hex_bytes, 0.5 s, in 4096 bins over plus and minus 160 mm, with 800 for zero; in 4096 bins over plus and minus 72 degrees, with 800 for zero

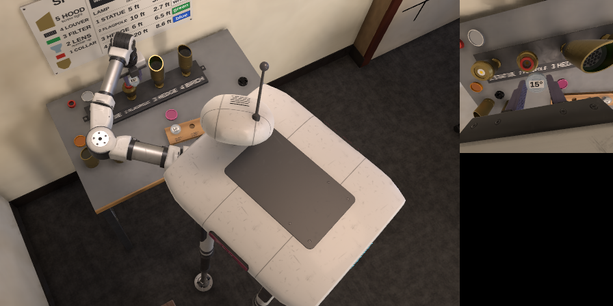R -296 1550 999, 1 100 -1, 86 0 51, 41. Base. Camera 1719, 4 91 41, 100 -5 0

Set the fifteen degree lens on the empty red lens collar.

92A73E854800800800AFB800800800
